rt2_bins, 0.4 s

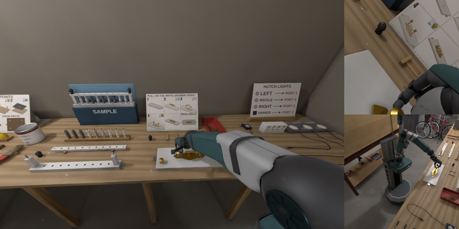R 496 245 904, 0 0 -100, 89 46 0, 9, tips 10 29 125, 19 63 125, 6 44 70. Base. Head 12 31. Camera 28 191 1451, 84 17 -52, 20 -98 0

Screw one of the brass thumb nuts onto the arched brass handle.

0 128 128 128 128 128 128 218 126 113 130 125 141 131 128 128 128 128 128 128 128 128
